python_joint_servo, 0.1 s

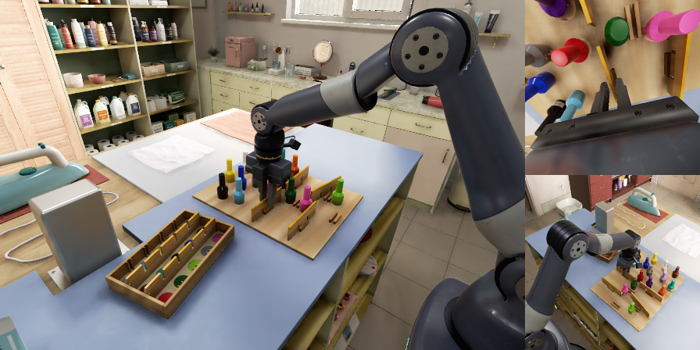R joints 1 45 71 1 65 87, 585 -4 47, -1 1 -100, -100 -4 1, 15. Torso joints 530. Base. Camera 205 499 492, 53 -68 -51, -78 -63 2
arm.servo_j([0.013, 0.784, 1.236, 0.009, 1.127, 1.512])
arm.gripper.move(0.015)
torso.move(0.530)
base.move(0.000, 0.000, 0.000)

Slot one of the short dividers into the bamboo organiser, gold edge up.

arm.servo_j([0.012, 0.784, 1.234, 0.009, 1.130, 1.513])
arm.gripper.move(0.000)
